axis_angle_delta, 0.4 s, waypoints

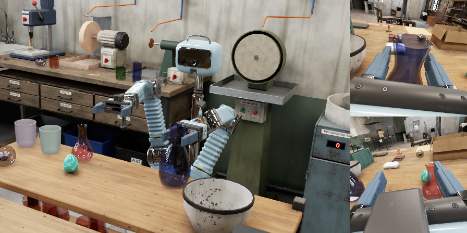R 411 223 1066, 53 85 9, 85 -53 0, 94. L 263 528 1061, 81 59 -3, 59 -81 -3, 64. Camera 703 1730 1530, -33 -90 -30, -94 32 6

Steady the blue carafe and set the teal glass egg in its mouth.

left position: -2.2 -2.7 0.3; rotation: -0.64 0.41 -0.65 1.5
